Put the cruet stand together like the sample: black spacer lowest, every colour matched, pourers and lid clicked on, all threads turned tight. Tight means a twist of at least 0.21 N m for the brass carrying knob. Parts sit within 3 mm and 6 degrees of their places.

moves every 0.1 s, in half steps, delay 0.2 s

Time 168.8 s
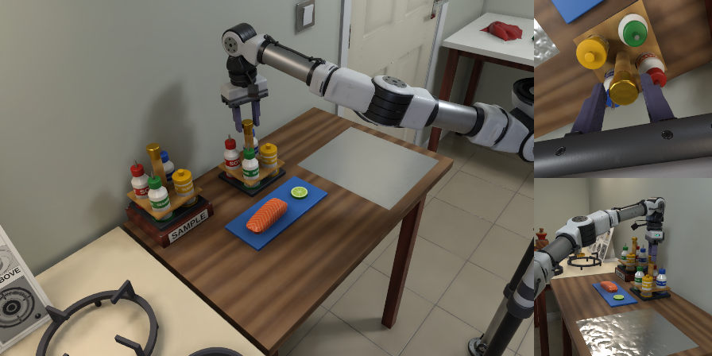C538 R480643488501600500420501439042e557606448

R500500500500392502500
R500500500500392502500
R500500500500392500500e502496502
R500500500500392500500
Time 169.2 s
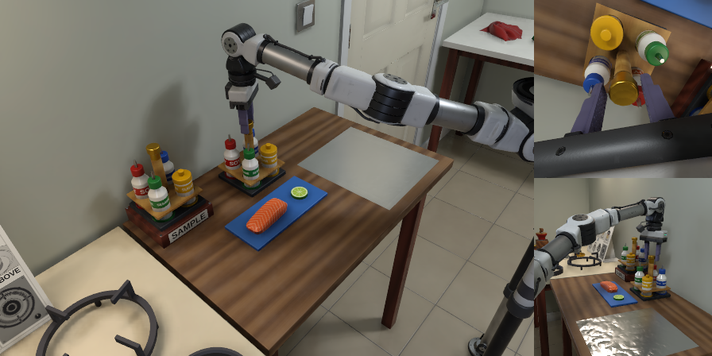C538 R480643488501600501478501402042e557605448

R500498500500392500500
R500498500500392500500e504496502
R500500500500392500500
R500500500500392502500
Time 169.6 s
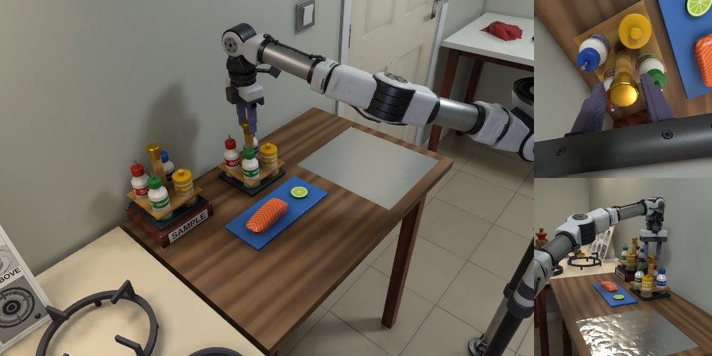C538 R480643488501600501562500422042e558605448

R500500500500392502500e502492498
R500500500500392500500
R500500500500392500500
R500500500500394500500e502494502
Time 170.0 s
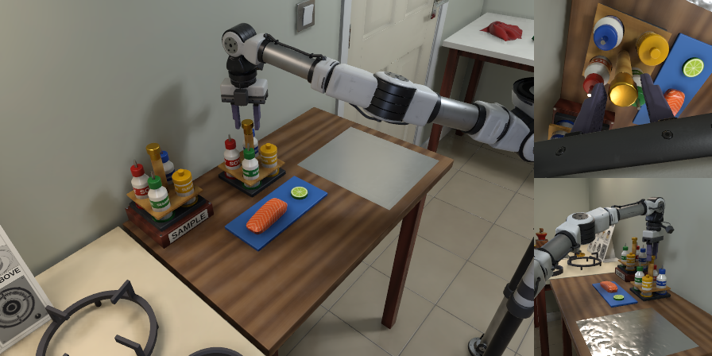C538 R480643488500600501600500490042e558604448

R500500500500426500500
hold
hold
R498500500500500502480
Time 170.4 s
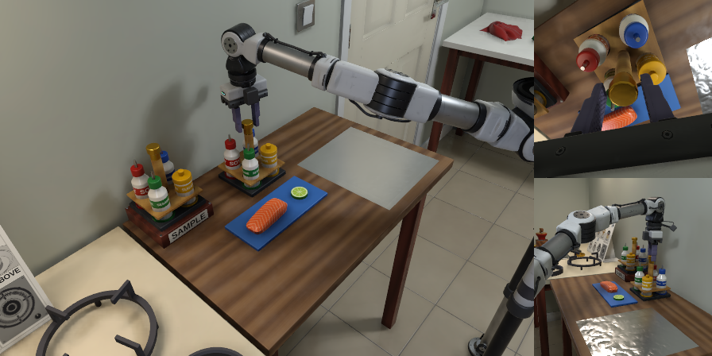C538 R480643488501600501582499557042e558603449

hold
R500500498500500500500
hold
R500500500
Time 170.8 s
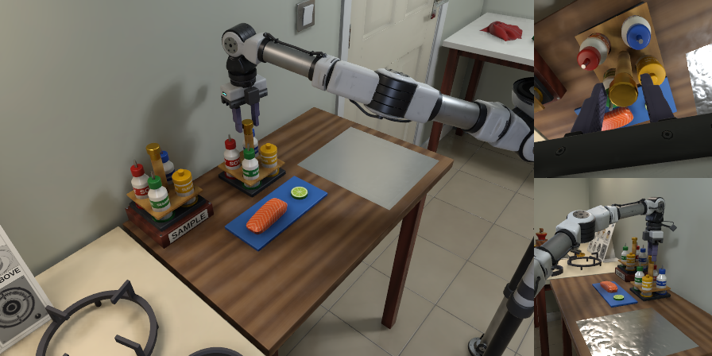C538 R480643489500600501581499559042e558603448

hold
hold
R500500500500512500500
R500502500500530500500
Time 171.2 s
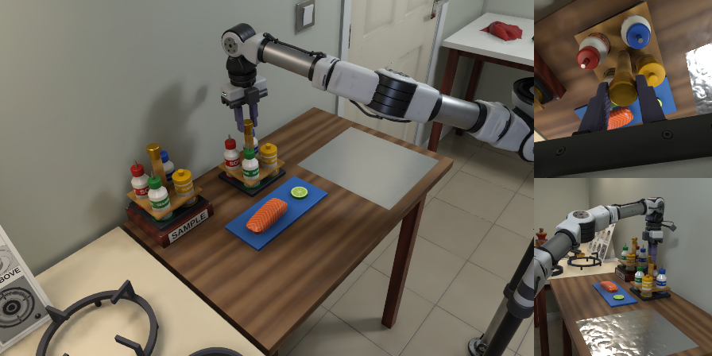C538 R480643488501600501581499559031e558603448

R500502500500560500500
R500502500500586500500
R500502500500600500500e500500498
R500502500500604500500
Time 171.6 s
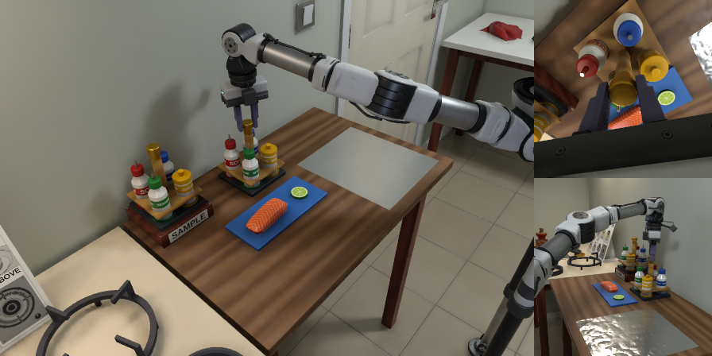C538 R480643488501600501595499531031e558603448

R500502500500606500500
R500502500500606498500
R500502500500606498500e498502504
R500502500500606498500
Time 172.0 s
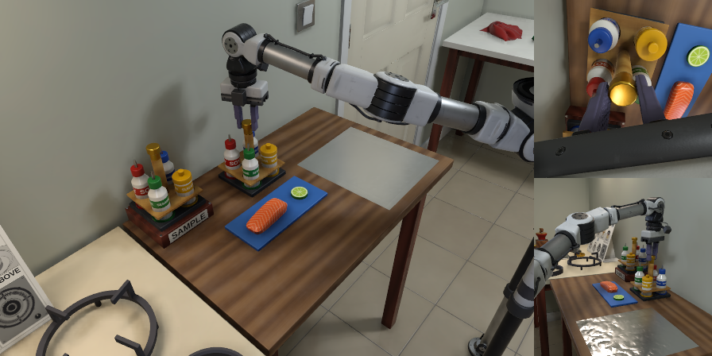C538 R480643488500600501590500456031e558604447

R500502500500606498500
R500502500500606498500
R500502502498606500500e498502504
R500502502498606500500
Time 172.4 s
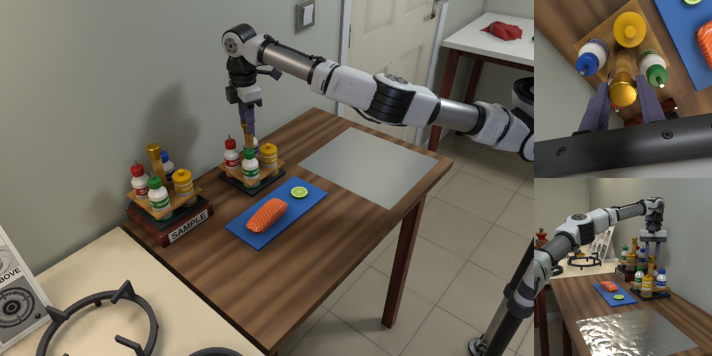C538 R480643488500600501533501406031e557605447

R500502502498606500500
R500502500498606498500e498502506
R500502502498606498500
R500502502500604500500
